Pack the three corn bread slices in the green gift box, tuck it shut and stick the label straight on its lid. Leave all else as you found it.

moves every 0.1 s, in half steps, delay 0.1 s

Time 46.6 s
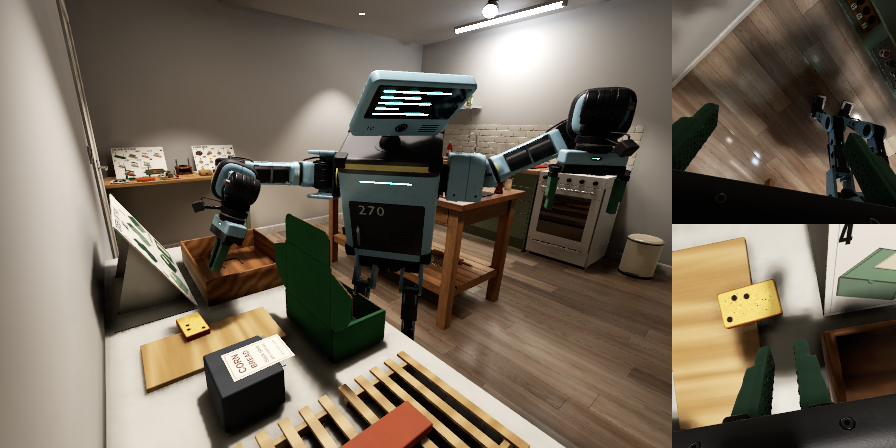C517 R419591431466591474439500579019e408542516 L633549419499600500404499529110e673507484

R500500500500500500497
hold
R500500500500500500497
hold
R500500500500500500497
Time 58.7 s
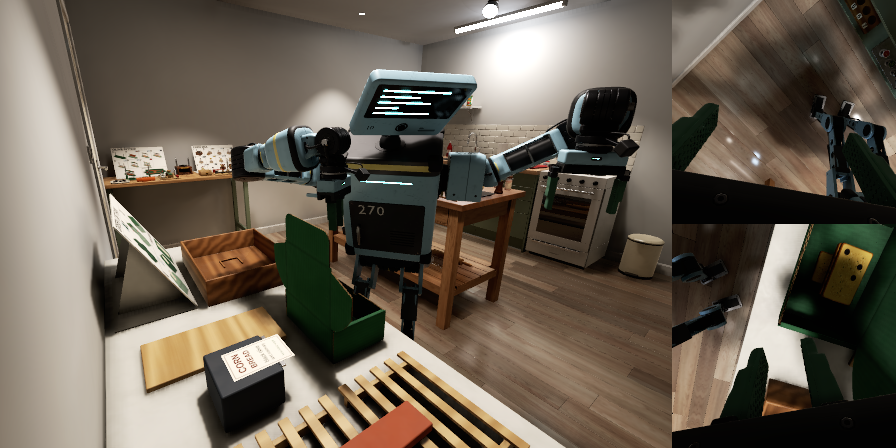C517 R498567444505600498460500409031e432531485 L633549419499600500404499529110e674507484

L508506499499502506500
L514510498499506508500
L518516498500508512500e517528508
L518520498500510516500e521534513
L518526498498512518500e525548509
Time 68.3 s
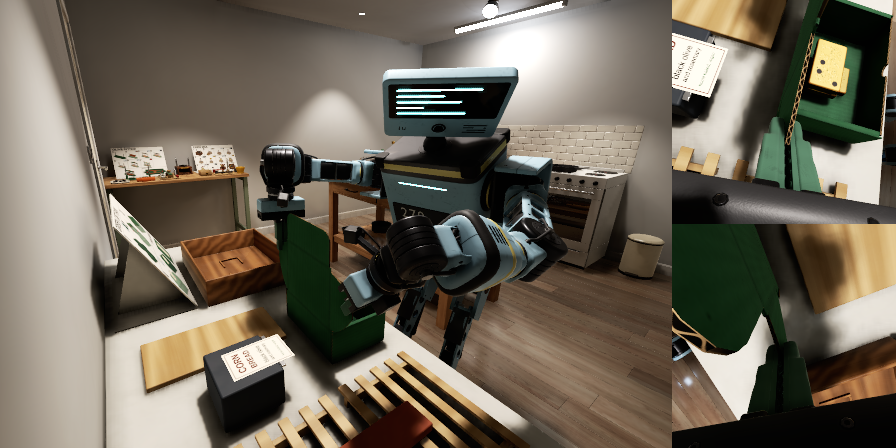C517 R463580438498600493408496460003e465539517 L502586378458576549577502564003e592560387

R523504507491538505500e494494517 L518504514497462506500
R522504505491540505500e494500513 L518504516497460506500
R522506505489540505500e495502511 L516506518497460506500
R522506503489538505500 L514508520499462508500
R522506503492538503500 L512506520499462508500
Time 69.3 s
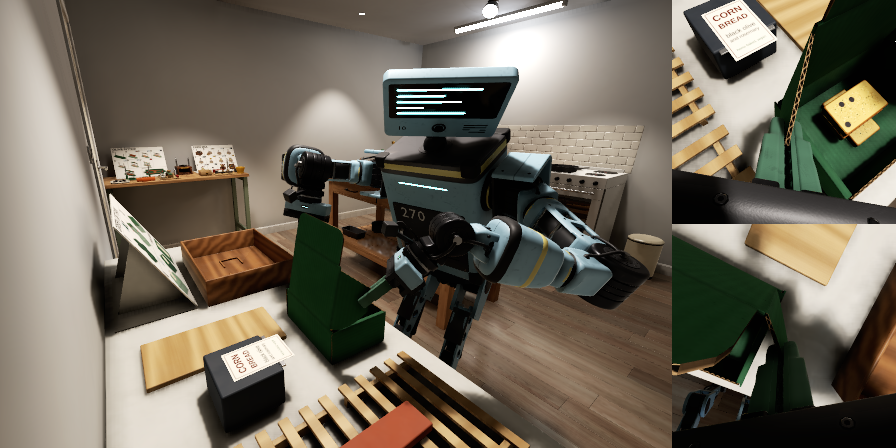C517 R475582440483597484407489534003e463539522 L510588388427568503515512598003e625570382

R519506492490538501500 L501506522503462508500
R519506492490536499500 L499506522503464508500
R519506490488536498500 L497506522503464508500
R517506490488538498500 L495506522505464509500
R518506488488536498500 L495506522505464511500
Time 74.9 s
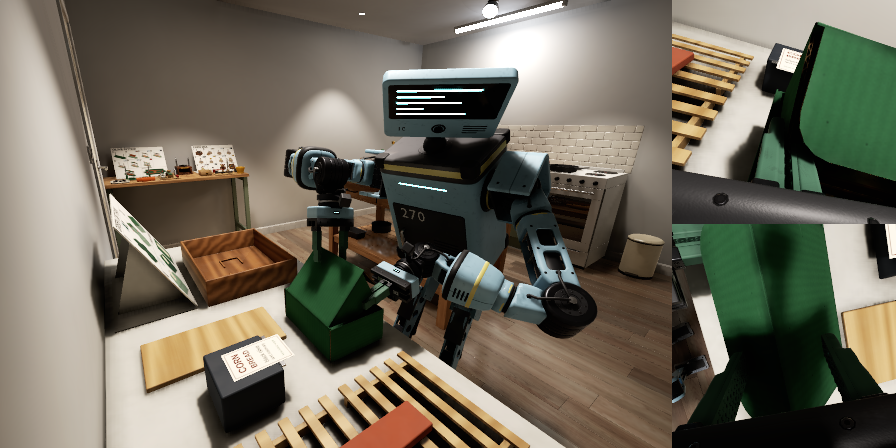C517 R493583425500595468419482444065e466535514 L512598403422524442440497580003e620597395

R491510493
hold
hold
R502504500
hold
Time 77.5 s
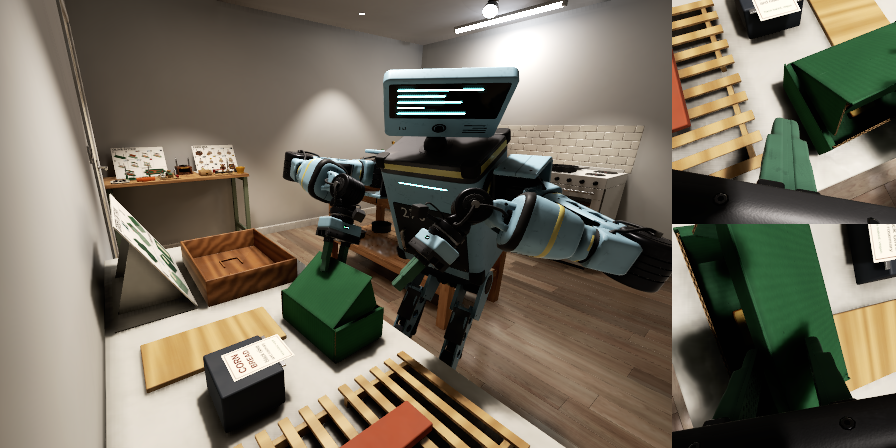C517 R495591426481586454426456449038e465537517 L526582394436576490497511599000e637560381

R503522504490500513500e500504498 L418510560507534459500
R503522504490500515500e500502498 L422508557507532463500
R503520504488500515500 L442516541504524470500
R504520502488500515500 L462526525502514482500
R502518502493500511500 L482536512501506492500
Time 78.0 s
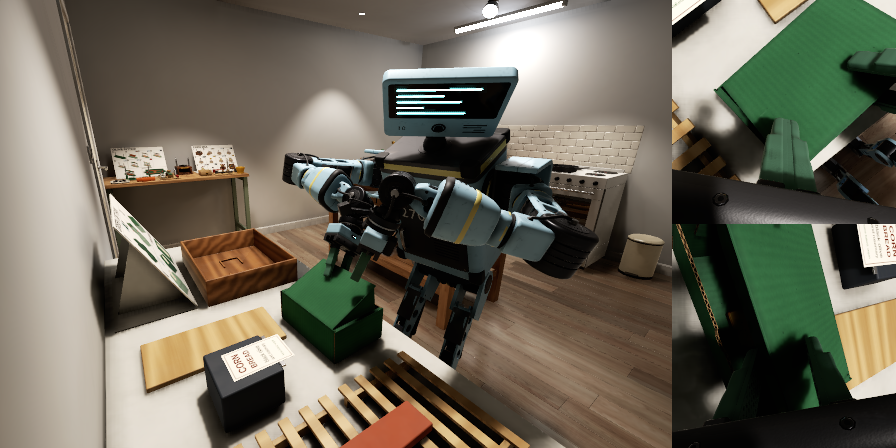C517 R496596427469577444433441455038e465539516 L507585407465593509528501596000e600555384

R502514500495500509504 L494538501500502498500
R504506502 L498538498e504512499
R503496506498500502509 L500534498
R506480515500500500500 L502526500500500500500
R511466522 L506524503
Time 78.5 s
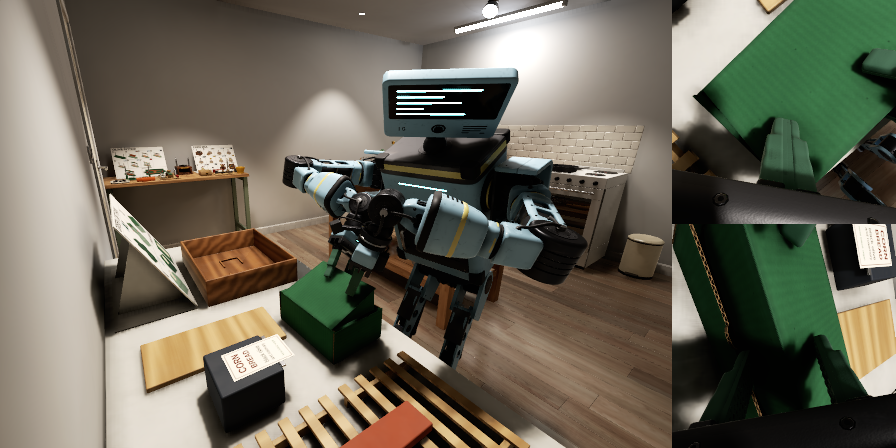C517 R497598429465573441437435458052e465541515 L505594408467594510529500596000e597559385

R506466533 L506528503
R498472546 L506528503
R491472551e484476546 L504528502
R489472553e486476549 L502526500
R492478543e489484541 L502522500
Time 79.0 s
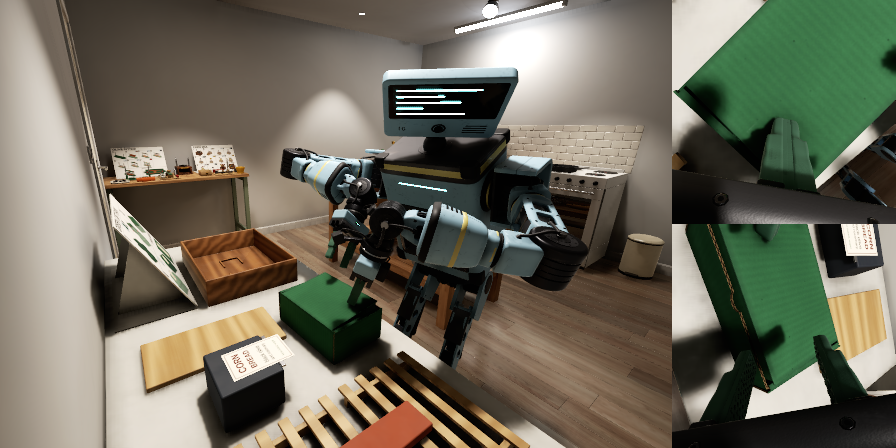C517 R497589440465573441437435457052e462535523 L506601409467594510530500596000e598562385

R496488530e493492527 L500522500
R498494514 L500514498
hold
L500494498
L500482498
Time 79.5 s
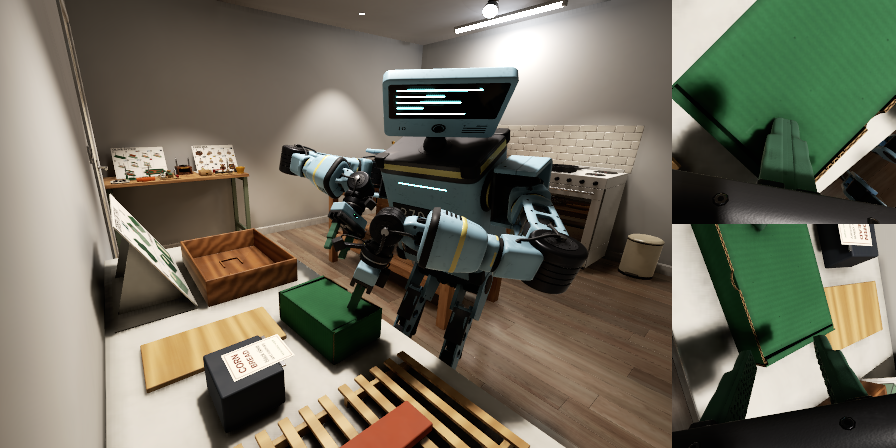C517 R496586446465573441437435457052e460533530 L507604409467594510530500596000e599564385

L500458500
L500440502
L500446502
L500462500
L500480500
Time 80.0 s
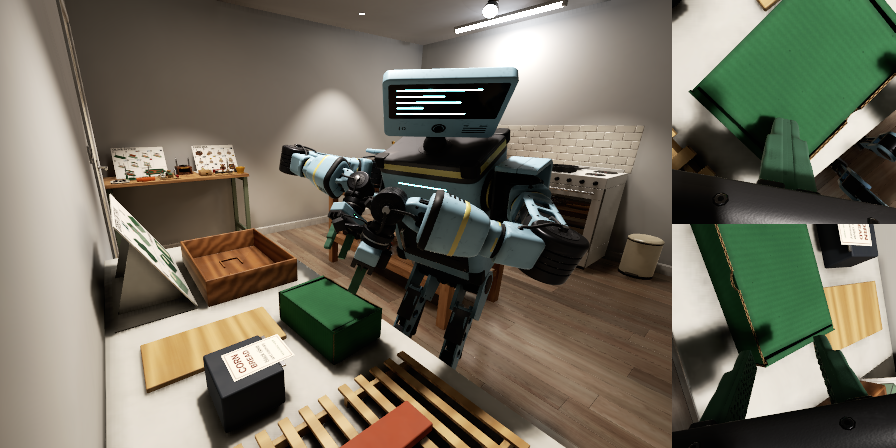C517 R496586446465573441437435457052e461533530 L507593409467594510530500596000e598559385

hold
hold
R496498499501502496460 L499500496498504504540
R491496495503508488460 L495500489495508507500
R479502489507516477460 L495500479488514513500
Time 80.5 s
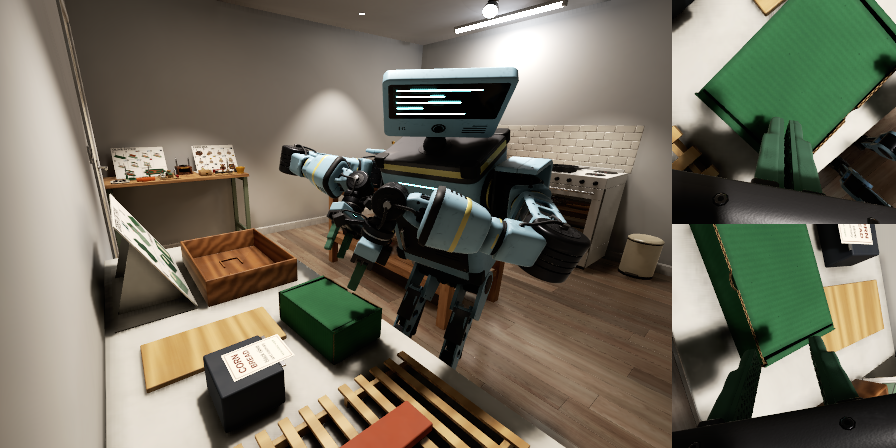C517 R496586446466574442435437458037e460533530 L506591408466594509532502595010e598558385

R470510484508522467471 L492500469484520518500
R466514484509524463500 L489498458479528524500
R466514482511526461500 L488496454476534527500
R468514482511526461500 L488496452476534529500e542506489
R468514482511526461500e498514498 L488496452474534529500
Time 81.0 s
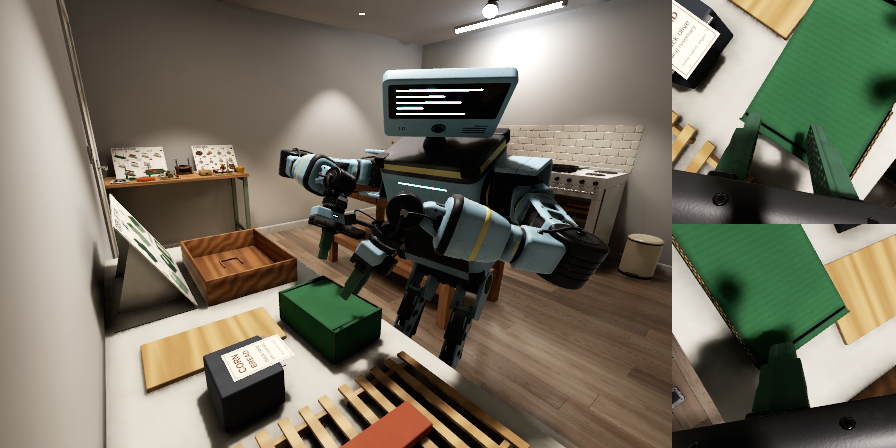C517 R487589441481588456410466471000e459536532 L504590398449586504551527582040e605560383

R468512482509526461500e501512494 L488494452474534529500
R470510482508524465500 L488496454474536529500
R477508487507518475500 L488496454474536531500
R487506492504510482500 L488496454476536531500
R495500495501504492500 L490492454476534529500
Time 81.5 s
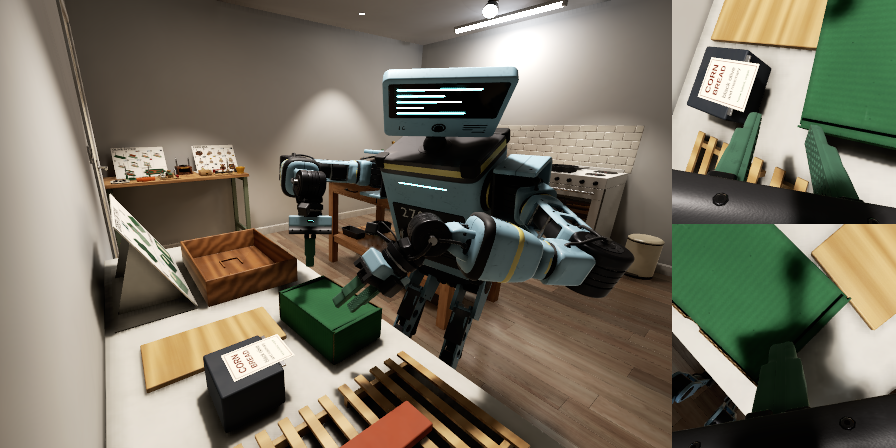C517 R480591437502594465401498489000e459541530 L500589385427569505561560552040e616563381

R498502500500502498500 L489496458474536529500
L489496460474536531500
R500500500 L487498460474536531500
L483502462474536531500
L474510466474534529500
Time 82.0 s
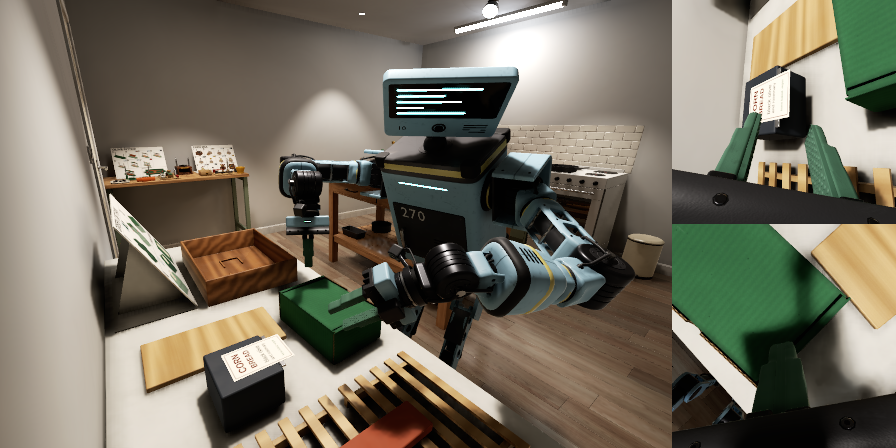C517 R479591436504594466400500490000e459541530 L497587373414548518551585515040e619570382

L460528485481524520500
L447542501488514513500
L457538509
L473524507498502502500
L488510502
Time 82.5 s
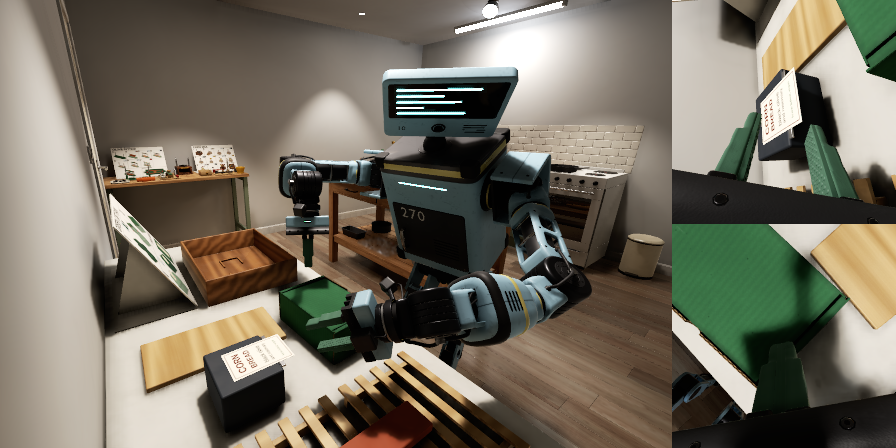C517 R479592436503594466400500490000e459541530 L486595370412539526540592497040e606579388

hold
hold
hold
L494508503505498505500
L485516508513498510500
L472524513522498517500
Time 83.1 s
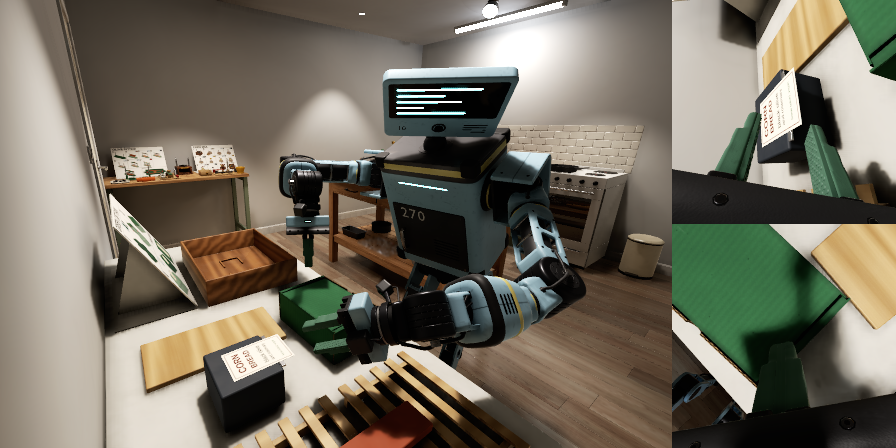C517 R479591436503594466400500490000e459541530 L485597371411537526538592499040e604581389

L462526515526498521500
L455528519520498517500
L454520516513498510500
L462512513505498505500
L473506509
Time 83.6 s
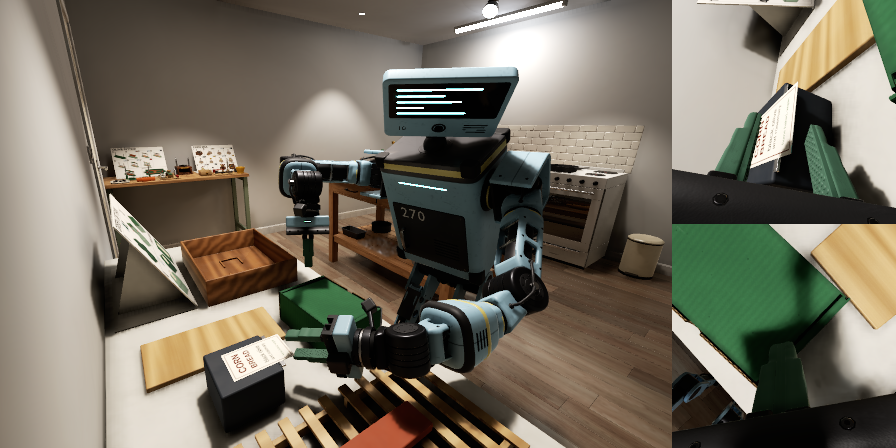C517 R479591436503594466400500490000e459541530 L475603375407519530525596516040e592589398

L485502504
hold
L500500500
L500500500500500500496
hold
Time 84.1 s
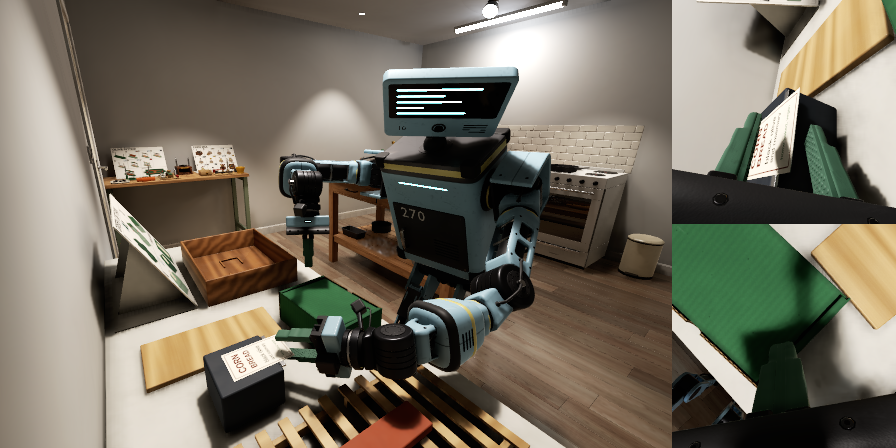C517 R479591436503594466400500490000e459541530 L471604376406518530524596517040e588588400

L500498500500500500496
hold
L500500500500500500496
hold
L500500500500500500496
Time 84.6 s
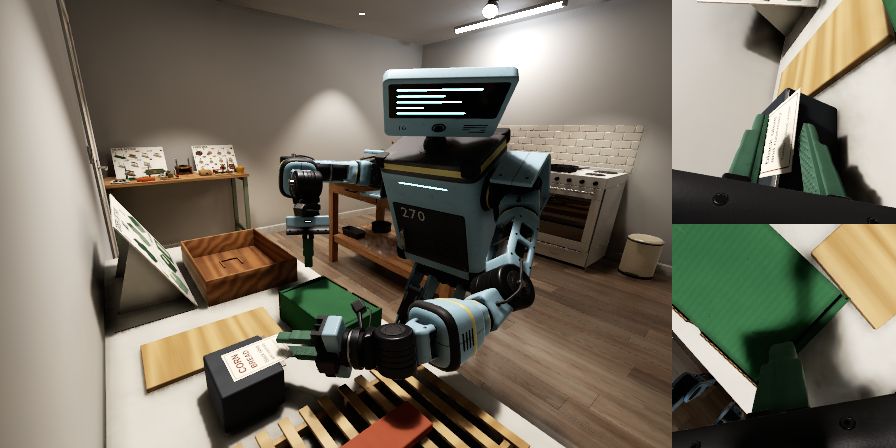C517 R479591436503594466400500490000e459541530 L471604376406518530524596517028e588588400

hold
L500500500500500500496
hold
L500500500500500500496
hold
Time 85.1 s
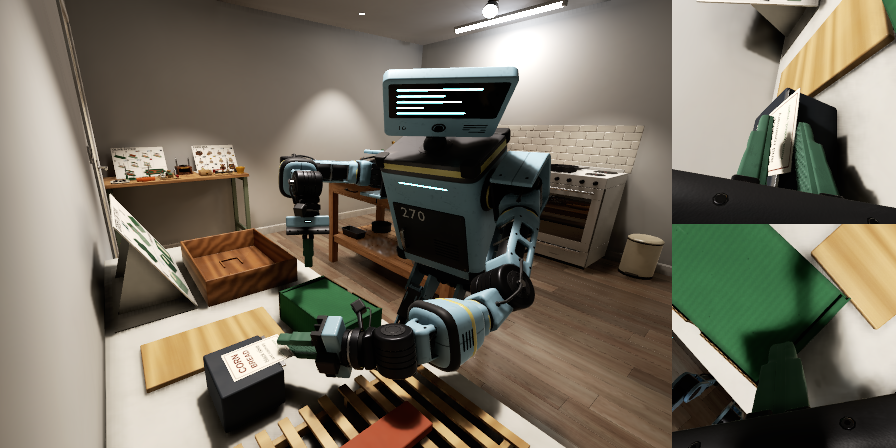C517 R479591436503594466400500490000e459541530 L471604376406518530524596517020e588588400

L500500500500500500496
hold
L500500500500500500497
hold
L500500500500500500497
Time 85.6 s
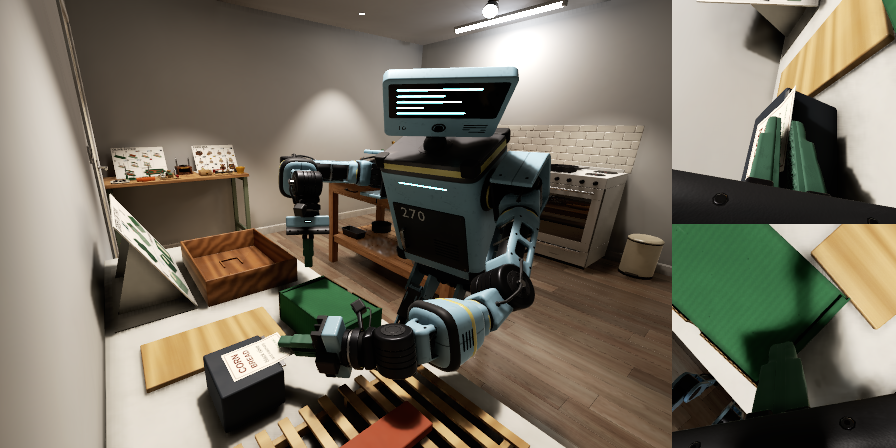C517 R479591436503594466400500490000e459541530 L471604376406518530524596517008e588588400

hold
L500504500500500500497
hold
hold
hold
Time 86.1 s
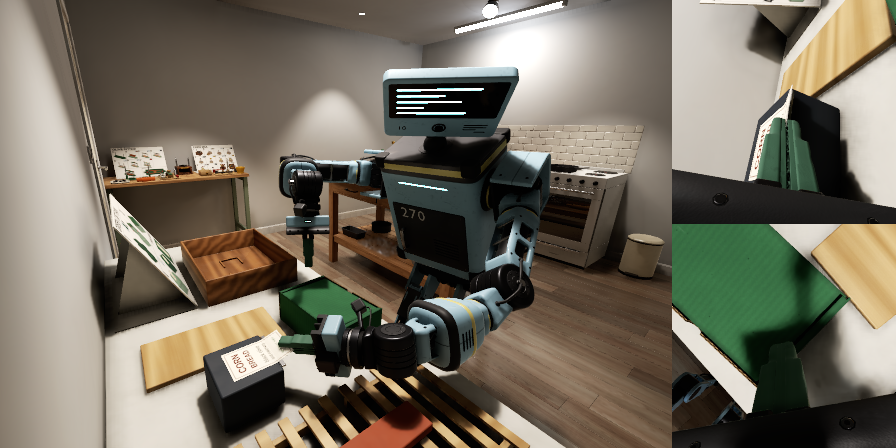C517 R479591436503594466400500490000e459541530 L471603376406517529523596516000e588588400

L506494503e516498488
L511480507
L517462510
L519450512
L520448517
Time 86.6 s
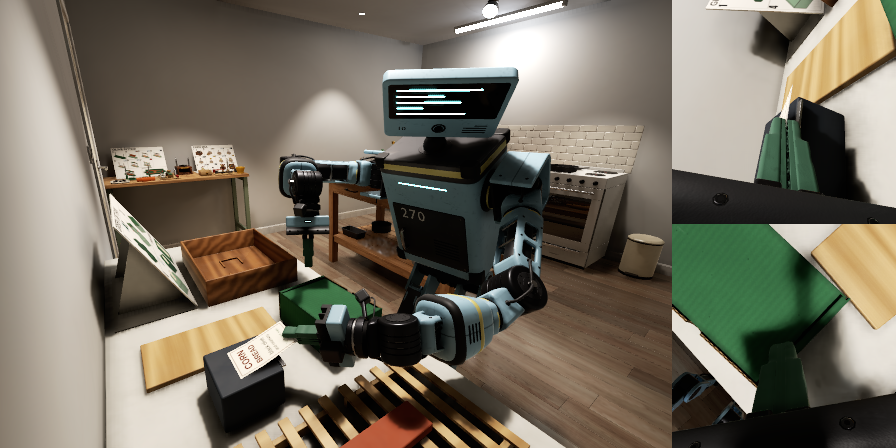C517 R479591436503594466400500490000e459542530 L473597378406518529523596517000e593588397

L521448523502498498500
L526452546506496497500e556482469
L533454571509494495500
L536464579509494495500
L533472577508494497500
